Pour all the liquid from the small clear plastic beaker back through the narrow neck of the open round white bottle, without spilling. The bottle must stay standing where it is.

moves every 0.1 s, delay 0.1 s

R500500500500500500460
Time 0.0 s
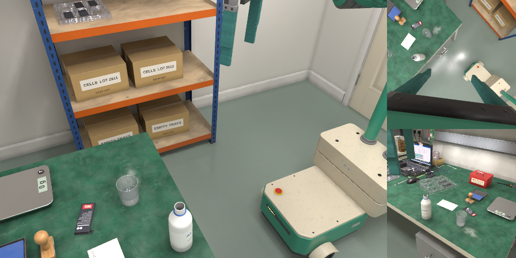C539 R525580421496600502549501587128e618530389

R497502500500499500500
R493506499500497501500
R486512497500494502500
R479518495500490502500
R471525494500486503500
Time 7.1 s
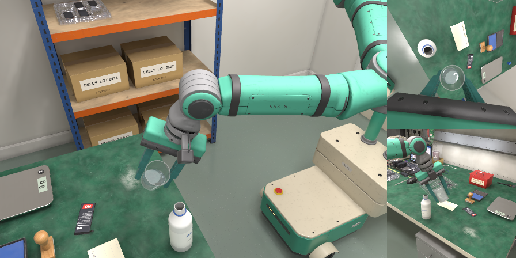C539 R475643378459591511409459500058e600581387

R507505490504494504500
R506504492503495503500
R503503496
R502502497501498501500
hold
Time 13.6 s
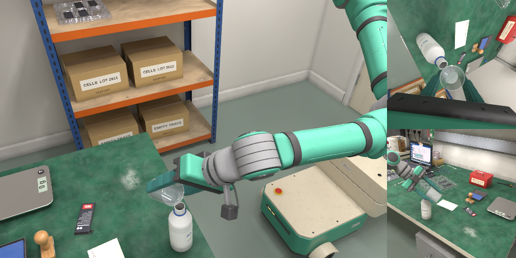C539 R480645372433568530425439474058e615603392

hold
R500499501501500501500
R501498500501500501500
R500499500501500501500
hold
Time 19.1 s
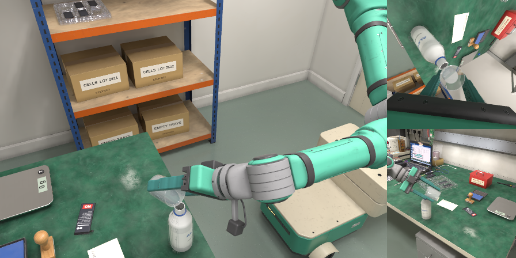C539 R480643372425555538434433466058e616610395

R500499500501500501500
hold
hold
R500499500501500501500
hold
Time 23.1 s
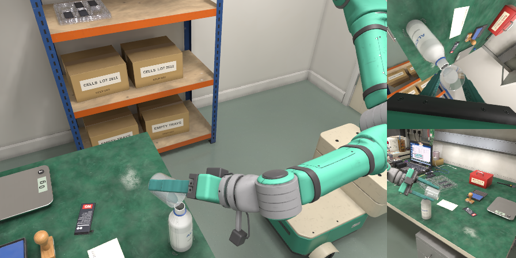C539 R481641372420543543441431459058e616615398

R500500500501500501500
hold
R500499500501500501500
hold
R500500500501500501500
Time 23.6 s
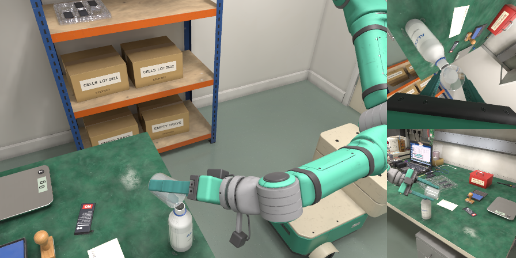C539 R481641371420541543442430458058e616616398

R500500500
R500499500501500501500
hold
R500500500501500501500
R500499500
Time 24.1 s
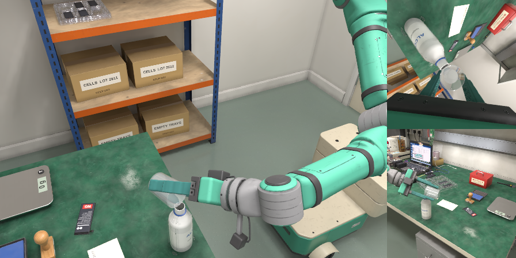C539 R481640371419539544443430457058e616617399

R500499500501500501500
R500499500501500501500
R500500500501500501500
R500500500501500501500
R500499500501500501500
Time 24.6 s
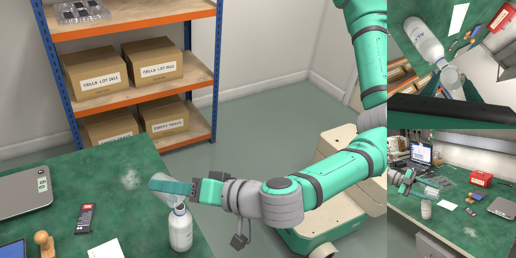C539 R481640371418536545444430455058e615618399

R500499500501500501500
R500499499501500501500
R500499499501500501500
R500499500501500501500
R500499500501500501500
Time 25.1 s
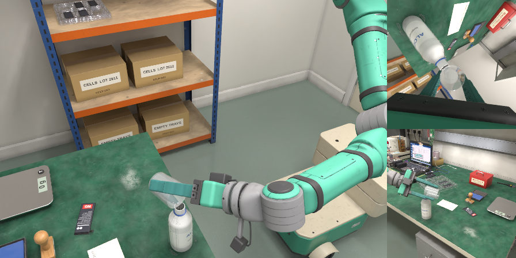C539 R481640371418534545446430454058e615618400

R500500500501500501500
R500500500501500501500
R500499500501500502500
hold
R500499499501500501500
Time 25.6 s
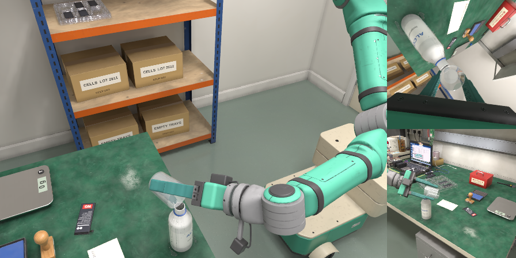C539 R481639371417532546447429453058e615619400

R501499499502500501500
hold
R500499500501500501500
R500499500501500502500
R500499500502500502500
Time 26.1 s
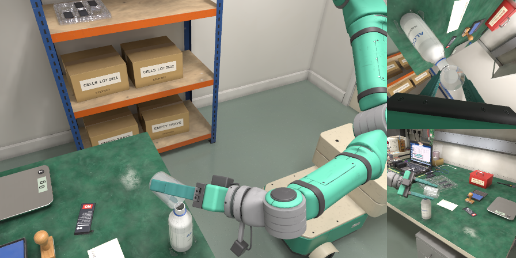C539 R481639371416529547449429451058e614620401

R501499500502500502500
R501499499
R500499499502500502500
R500498499502500502500
R500498500502500502500
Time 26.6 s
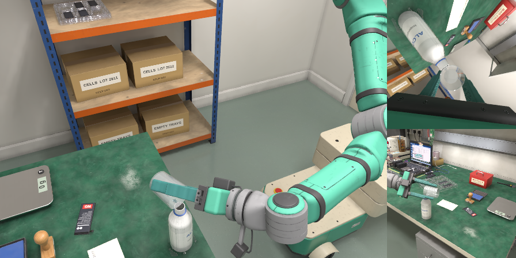C539 R481638371415524548451429449058e614622402

R501498499503500503500
R501498499503500503500
R501498499503500503500
R501497500504500504500
R501497499505500505500
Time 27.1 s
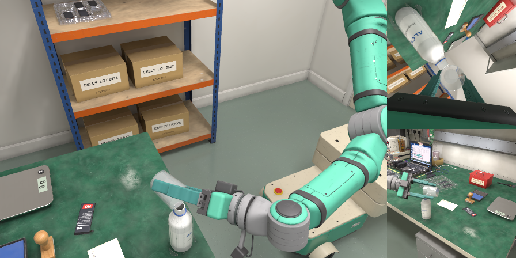C539 R482637370414517548455429445058e613623403

R501497498505500506500
R502497498506500506500
R503496498506500506500
R502496498506500506500
R501498499504500504500
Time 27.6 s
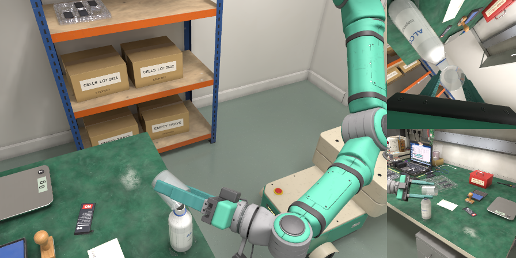C539 R483636369413503549463431438058e610627405

R500499500502500502500
R500499500501500501500
hold
hold
hold
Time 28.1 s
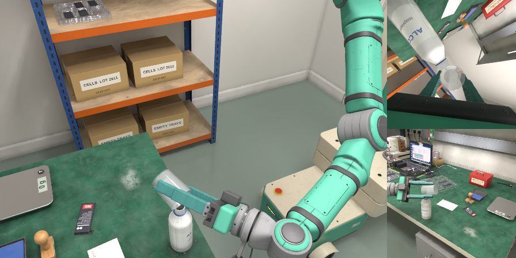C539 R483635369413497550466432435058e608628406

hold
hold
hold
hold
hold
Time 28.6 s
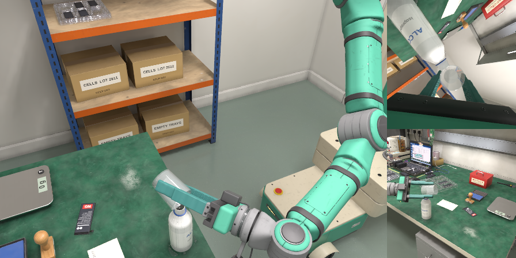C539 R483635369413497550465432435058e608628406

hold
hold
hold
hold
hold
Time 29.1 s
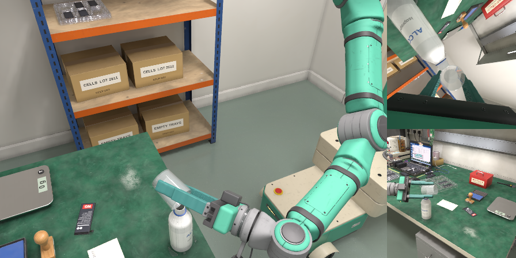C539 R483635369413497550465432435058e608628406

hold
hold
hold
R498499501499501499500
R496499504497502497500
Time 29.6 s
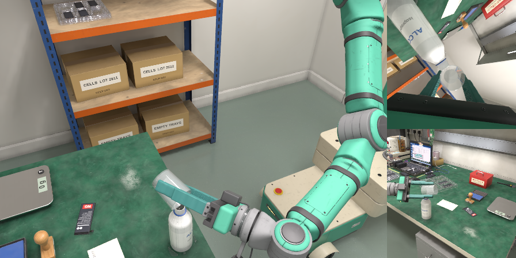C539 R483635369413497550465432435058e608628406

R494499508494503495500
R492499510492504492500
R489499513490506490500
R487500515488507489500
R486501515487507489500
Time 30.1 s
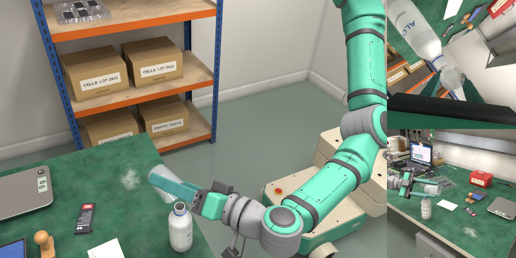C539 R479634373417513555453430446058e607621402

R487502514487507490500
R488503514486507490500
R488504514486507490500
R488505514486507491500
R488506514486507492500
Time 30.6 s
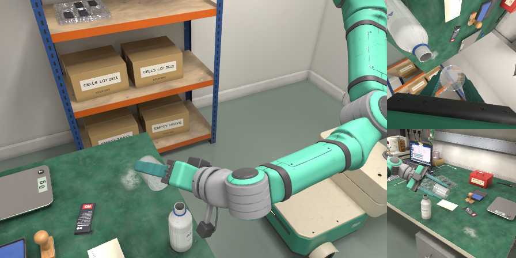C539 R472636381431543558434431472058e601608396

R489507513486507492500
R489508512485506492500
R489508512485506492500
R490509511485507492500
R490511510485507493500
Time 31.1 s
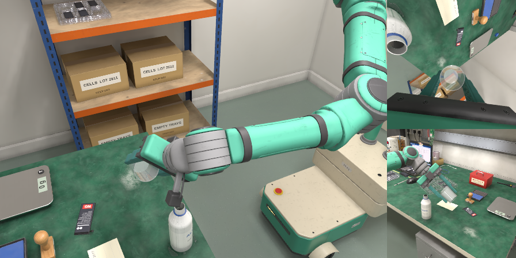C539 R466640388447568551422438500058e592596393

R490511509484507494500
R490512509484507494500
R490513509484507494500
R491514507484507495500
R492515506484507495500e483492505
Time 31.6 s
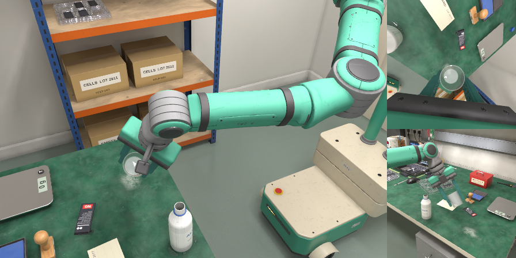C539 R460647394462586534416453528058e581586393

R492516505484506496500
R492517504484506497500
R493518502484507497500
R495519502484507497500
R495519501483507497500
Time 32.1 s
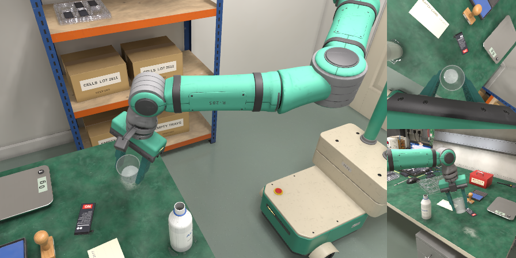C539 R456656396472596510419471551058e572582396

R495520499483507498500
R496522499484507498500
R497523497484506499500
R497524498487505500500
R498525499491504500500
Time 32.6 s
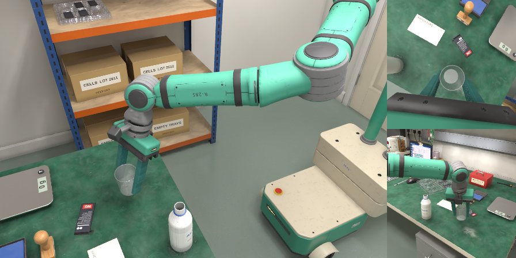C539 R453668396476596483426493567058e565581400

R498521500495502500500
R498515500
R499509500
R500505500
hold
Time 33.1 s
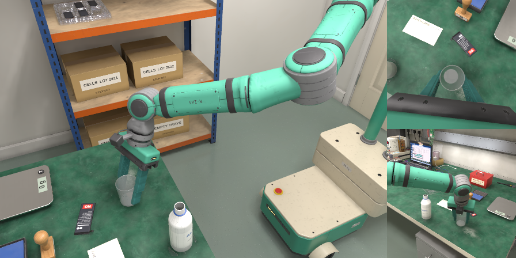C539 R453678395475594475428499569058e563585402

hold
R500500500
hold
hold
hold
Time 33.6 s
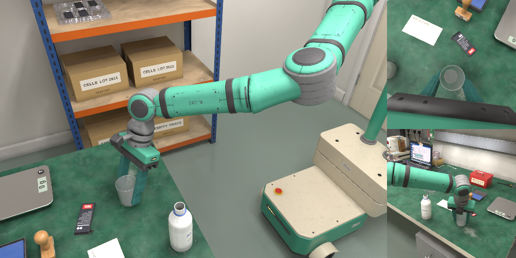C539 R452678395475594475428499569058e563585402

R500500500500500500530
hold
hold
hold
R501498501
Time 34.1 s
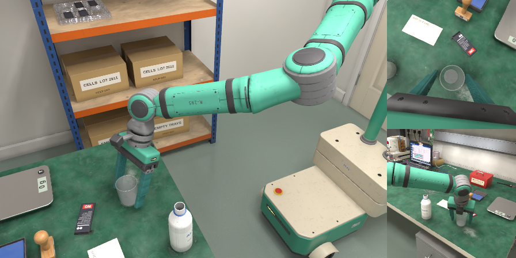C539 R452678395475594475428499569088e563585402

R503492502
R505483504
R508470508
R510460511
R512455512
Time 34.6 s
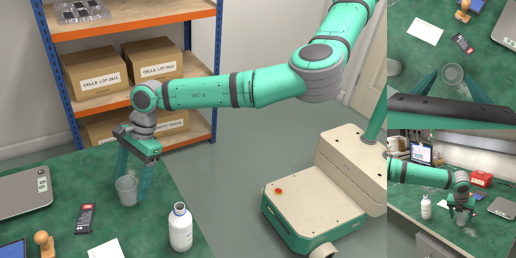C539 R455670397475594475428499569088e565581399

R512456511
R510463509
R507474507
R503486504
R501494501
